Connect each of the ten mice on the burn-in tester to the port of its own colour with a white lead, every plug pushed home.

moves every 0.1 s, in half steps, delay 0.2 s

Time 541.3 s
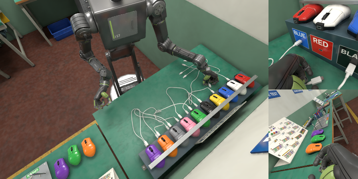C561 R446685321548534419414500449010t517529607i518565608m506543574r490540566l478539559e398681432 L627712371503586450400500494013t518472606i518433607m507456574r490460566l479461560e550684451

hold
Li500505500
Lt500497500i501505500
Li501505500
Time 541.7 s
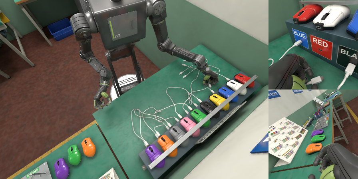C561 R446685321548534419414500449010t517529607i518565608m506543574r490540566l478539559e398681432 L627712371504586450400501494008t518470606i518436608m507456574r490460566l479461560e549684451

Li501505500
Lt499498500i500505500
Li499500500
Lt500496498i501504497m500500499r500500499l500500499
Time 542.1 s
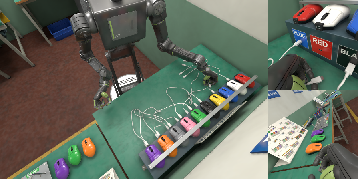C561 R446685321548534419414500449010t517529607i518565608m506543574r490540566l478539559e398681432 L627712371504586450400501494004t518468606i519442608m507456574r490460566l479461560e549684451

Lt501491495i502509494m500500497r500500497l501500497
Lt501488493i503513492
Li502512493m500500497r500500497
Lt501487494i503514493m500500497r500500497l501500497
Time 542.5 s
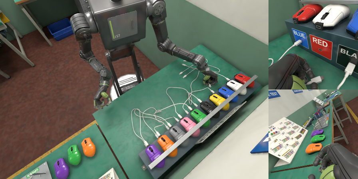C561 R446685321548534419414500449010t517529607i518565608m506543574r490540566l478539559e398681432 L627712371504586450400501494002t519466605i519442607m507456572r490460564l479461558e549684451

Lm500500497
Lm500500497r500500497
L499502501m500500497r500500497l500500498
L499490501
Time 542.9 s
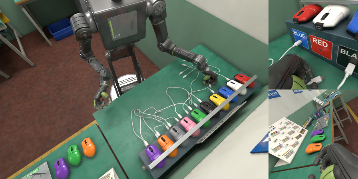C561 R446685321548534419414500449010t517529607i518565608m506543574r490540566l478539559e398681432 L627712371504586450400501494002t519466606i518443608m507456568r490460561l479461555e549684451

L497472500500498503500t500487493m500500497r500499497l500499498
L487444496497486500500t500489494i502512493m500500497l500499498e493502483
L468424493499470499500t500493496i502508495e478506467
L450412487499454499500t500494497i502507496m500499498r500499499l500499499e480504453
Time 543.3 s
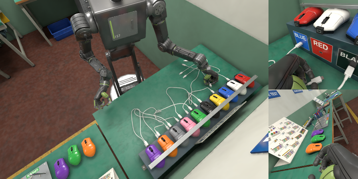C561 R446685321548534419414500449010t517529607i518565608m506543574r490540566l478539559e398681432 L627708372504587450400500492002t518466606i518443608m507456565r490459558l479460553e550684451

L441410482497442497500t500493496i502508495e496496445
L452424470496442499500t500491495i501510494r499499499l500499499e513488434
L471444461496450499500t501490494i502511493r499499499l500499499e526480429
L495474463499470499500t501488494i502512492e524480446
